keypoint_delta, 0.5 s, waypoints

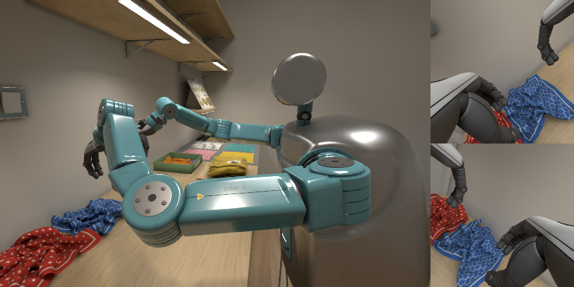R -291 233 746, -4 98 -19, -100 -3 5, 41, tips 15 19 124, 22 75 125, 4 75 125. L -322 232 598, 3 98 19, 94 4 -35, 41, tips 15 -18 124, 21 -75 126, 4 -75 126. Base. Camera 1220, 0 22 98, 100 -1 0

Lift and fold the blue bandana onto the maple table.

R504667473507503533502504562t500498500i500501500m500501500 L500500500496500501504500498t500500501i500500500m500500500 B500500500
